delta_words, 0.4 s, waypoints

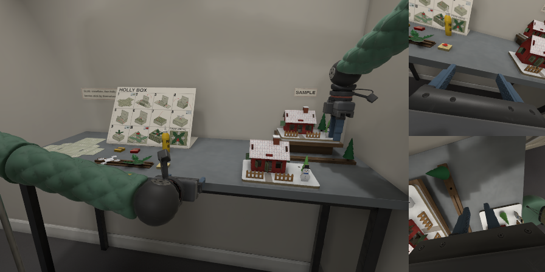R 448 205 720, -1 100 -2, -19 -2 -98, 32. L -55 297 573, 18 26 95, 98 0 -19, 92. Base. Camera 334, 0 28 96, 100 0 0

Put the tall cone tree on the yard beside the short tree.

R right 108 down 8 away 59 tipaway 1 tipright 1 L up 1 near 1 B500500500
